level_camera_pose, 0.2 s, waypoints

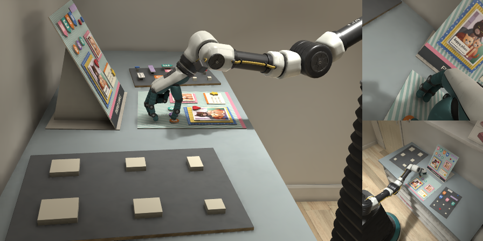R -29 483 1173, 0 100 0, -100 0 -8, 35, tips 15 21 124, 24 71 126, 7 72 125, -10 40 66, -21 39 60. Base. Camera 506, 1 39 92, 100 -4 0
R493621543500600500400500492035t500500500i500500500m500500500r500500500l500500500 B500500500

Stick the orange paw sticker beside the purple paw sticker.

R493616548500600500400500492027t500507499i499496499m500496499r500500498l500501498
